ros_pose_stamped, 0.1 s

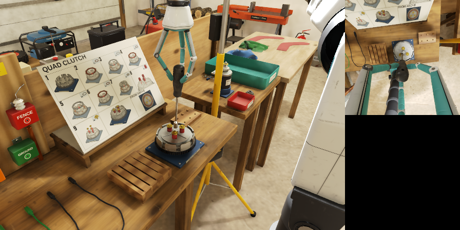R 439 -165 281, -1 0 -100, -64 -77 0, 26, tips 0 -18 197, 12 13 198, -21 7 199. Base. Camera 59 414 591, 48 -69 -54, -82 -57 0
pose: {position: {x: 0.4388, y: -0.1649, z: 0.2814}, orientation: {x: 0.941, y: -0.339, z: -0.003, w: 0.001}}
gripper: {position: 0.0255}
thumb: {thumb_x: 0.0000, thumb_y: -0.0177, thumb_z: 0.1973}
index: {index_x: 0.0118, index_y: 0.0127, index_z: 0.1983}
middle: {middle_x: -0.0212, middle_y: 0.0075, middle_z: 0.1991}
base: {forward: 0.0000, left: 0.0000, turn_left: 0.000}

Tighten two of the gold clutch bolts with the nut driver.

pose: {position: {x: 0.4405, y: -0.1568, z: 0.2802}, orientation: {x: 0.998, y: -0.064, z: -0.002, w: -0.001}}
gripper: {position: 0.0284}
thumb: {thumb_x: 0.0000, thumb_y: 0.0110, thumb_z: 0.1858}
index: {index_x: -0.0240, index_y: -0.0114, index_z: 0.1784}
middle: {middle_x: 0.0206, middle_y: -0.0140, middle_z: 0.1790}
